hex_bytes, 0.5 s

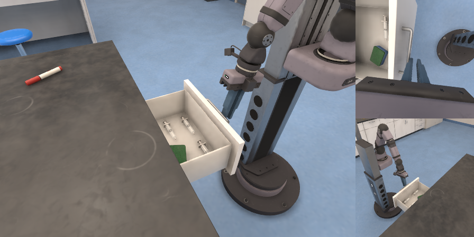R 164 487 536, -21 97 -9, 88 23 41, 14. Camera 583, -1 68 73, 100 2 0

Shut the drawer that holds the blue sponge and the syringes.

812290957800800800E36
